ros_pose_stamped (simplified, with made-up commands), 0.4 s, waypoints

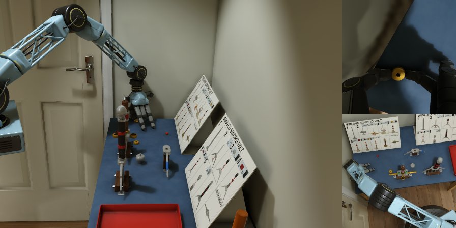R 782 337 4, 1 -5 -100, 14 -99 5, 29, tips 0 -29 157, 30 111 168, 0 23 159, -30 113 166. Camera 113 -1361 791, 42 83 -37, 90 -44 4
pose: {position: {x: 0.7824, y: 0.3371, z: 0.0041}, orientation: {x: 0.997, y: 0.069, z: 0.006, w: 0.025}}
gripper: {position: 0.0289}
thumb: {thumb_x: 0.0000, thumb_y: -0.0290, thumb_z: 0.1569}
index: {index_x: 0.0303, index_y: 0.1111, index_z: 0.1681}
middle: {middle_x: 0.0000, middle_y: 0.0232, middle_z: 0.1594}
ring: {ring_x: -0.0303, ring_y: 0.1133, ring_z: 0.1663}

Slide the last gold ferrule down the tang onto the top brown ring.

pose: {position: {x: 0.7783, y: 0.3315, z: 0.0250}, orientation: {x: 0.997, y: 0.069, z: 0.004, w: 0.025}}
gripper: {position: 0.0139}
thumb: {thumb_x: 0.0000, thumb_y: -0.0257, thumb_z: 0.1564}
index: {index_x: 0.0303, index_y: 0.1083, index_z: 0.1696}
middle: {middle_x: 0.0000, middle_y: 0.0177, middle_z: 0.1580}
ring: {ring_x: -0.0303, ring_y: 0.1001, ring_z: 0.1744}
